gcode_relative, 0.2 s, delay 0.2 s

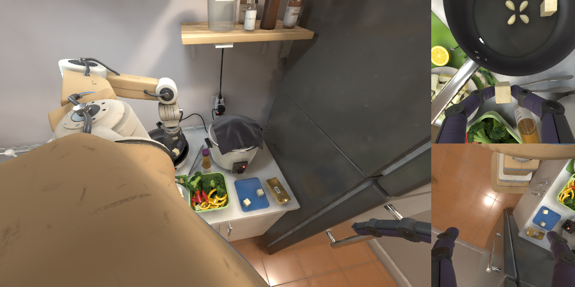R 260 -84 473, 0 0 -100, 0 100 0, 126, tips 0 -74 146, 0 74 147. L 166 544 169, -6 11 -99, 91 41 -1, 18, tips 0 17 146, 0 -17 146. Base. Head 54 47. Camera 59 68 705, 40 55 -73, 81 -58 0

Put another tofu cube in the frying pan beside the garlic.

T2 G91 G1 X0.5 Y31.0 Z-25.1 A-0.4 B0.0 C0.7 S3.3
